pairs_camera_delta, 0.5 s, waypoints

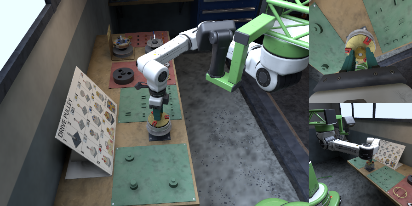R 17 49 1112, 4 73 68, 25 -67 70, 33. Base. Camera 914, -4 -73 -68

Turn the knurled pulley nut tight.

position x=-1 y=+0 z=+0 rotation rx=+2.0 ry=+36.0 rz=+33.3 grip=-6 | base forward=+0 left=+0 turn_left=+0.0
